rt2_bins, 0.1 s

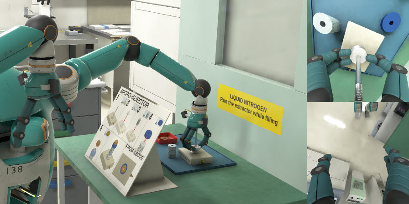R 354 -114 326, 0 0 -100, 0 100 0, 126, tips 0 -75 146, 12 74 147, -12 74 147. L 284 679 50, -4 1 -100, 25 97 0, 30, tips 0 26 130, 12 -21 131, -12 -21 130. Base. Camera 1189 -831 696, -57 78 -26, 80 60 3

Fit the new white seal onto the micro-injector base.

0 128 128 128 128 128 128 0 128 128 128 128 128 128 128 128 128 128 128 128 128 128 128 226 128 129 128 128 126 129 128 127 128 128 128 128
